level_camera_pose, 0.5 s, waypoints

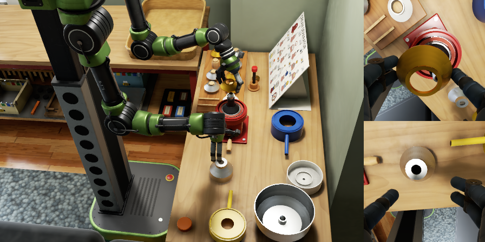R 30 1278 1073, 0 100 0, -16 0 -99, 71, tips 0 -45 145, 12 44 146, -12 44 146. L 98 1204 1366, -1 100 2, 66 2 -75, 70, tips 0 44 146, 12 -43 147, -12 -43 147. Base. Camera 2190, -6 72 70, 100 9 0
R508819518500600500484500401071t500500500i500500500m500500500 L525801592499600502566502425070t500500500i500500500m500500500 B500500500

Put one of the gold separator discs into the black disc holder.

R508819518500600500484500401072 L525803583499600501566501425055t500496500i500503500m500504500
